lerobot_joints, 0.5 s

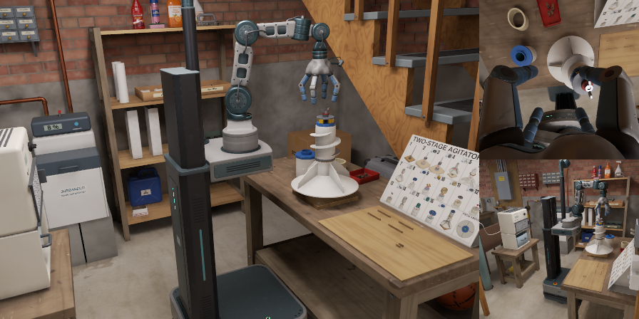R joints -67 92 2 97 2 81 116, 427 13 409, 0 -1 -100, -79 -62 0, 106, tips 0 -64 158, 61 0 158, 0 62 158, -61 0 158. Torso joints 596. Base. Camera -532 -1426 712, 36 88 -31, 92 -39 -5
{"j1.pos": -67.4, "j2.pos": 91.8, "j3.pos": 2.0, "j4.pos": 97.0, "j5.pos": 1.6, "j6.pos": 80.9, "j7.pos": 115.9, "grip.pos": 66, "thumb_x.pos": 0.0, "thumb_y.pos": -63.6, "thumb_z.pos": 157.6, "index_x.pos": 61.1, "index_y.pos": 0.0, "index_z.pos": 157.8, "middle_x.pos": 0.0, "middle_y.pos": 61.7, "middle_z.pos": 158.0, "ring_x.pos": -61.2, "ring_y.pos": 0.0, "ring_z.pos": 157.8, "t1.pos": 595.6, "forward.pos": 0.0, "left.pos": 0.0, "turn_left.pos": 0.0}

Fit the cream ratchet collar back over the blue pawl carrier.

{"j1.pos": -70.2, "j2.pos": 80.1, "j3.pos": 13.6, "j4.pos": 96.6, "j5.pos": 0.1, "j6.pos": 69.7, "j7.pos": 132.4, "grip.pos": 72, "thumb_x.pos": 0.0, "thumb_y.pos": -67.1, "thumb_z.pos": 157.3, "index_x.pos": 66.6, "index_y.pos": 0.0, "index_z.pos": 157.3, "middle_x.pos": 0.0, "middle_y.pos": 67.5, "middle_z.pos": 157.6, "ring_x.pos": -66.7, "ring_y.pos": 0.0, "ring_z.pos": 157.4, "t1.pos": 595.6, "forward.pos": 0.0, "left.pos": 0.0, "turn_left.pos": 0.0}
